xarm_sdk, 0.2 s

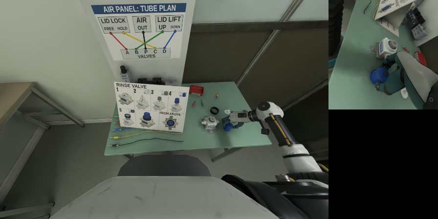R 372 -421 888, 0 0 -100, 36 93 0, 39, tips 15 18 124, 24 72 126, 6 72 125, -10 42 56, -22 42 51. Base. Camera 62 -6 1533, 56 0 -83, 0 -100 0
arm.set_servo_cartesian([372.1, -421.3, 887.6, -179.9, 0.1, 158.7])
arm.set_gripper_position(349)
arm.move_thumb(15.2, 17.7, 124.2)
arm.move_index(24.4, 72.3, 125.6)
arm.move_middle(6.2, 71.9, 125.4)
arm.move_ring(-10.1, 42.4, 56.1)
arm.move_little(-21.8, 41.6, 50.7)
base.move(0.0, 0.0, 0.0)

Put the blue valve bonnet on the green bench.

arm.set_servo_cartesian([372.4, -421.5, 889.0, -179.8, 0.1, 158.7])
arm.set_gripper_position(524)
arm.move_thumb(15.2, 8.6, 124.3)
arm.move_index(24.4, 83.2, 125.9)
arm.move_middle(6.1, 82.6, 125.5)
arm.move_ring(-10.1, 39.4, 59.1)
arm.move_little(-20.8, 39.6, 55.7)
base.move(0.1, 0.0, 0.0)
